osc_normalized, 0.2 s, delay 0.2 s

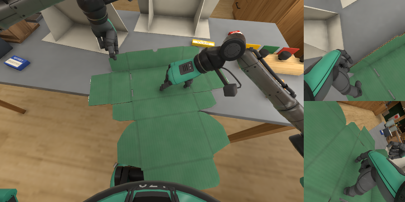R 445 -86 16, 22 3 -98, -14 99 0, 57, tips 15 -2 124, 15 96 125, 6 44 74, -10 41 66, -21 39 60. L 551 141 69, -49 -9 -87, -85 -14 50, 37, tips 15 -11 112, 15 -82 114, 7 -44 75, -10 -40 66, -21 -39 60. Base. Head 0 47. Camera 187 0 393, 46 0 -89, 0 -100 0

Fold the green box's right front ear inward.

[0.000, 0.000, 0.000, 0.000, 0.000, 0.000, 0.13, 0.001, 0.004, 0.006, 0.000, 0.000, 0.000, 0.000, 0.000, 0.000, 0.000, 0.000, 0.000, 0.000, 0.000, 0.000, -0.201, -0.048, 0.019, -0.002, -0.019, 0.002, 0.23, 0.000, 0.000, 0.000, 0.000, 0.000, 0.000, 0.000, 0.000, 0.000, 0.000, 0.000, 0.000, 0.000, 0.000, 0.000, 0.000, 0.000, 0.000, 0.000, 0.000]
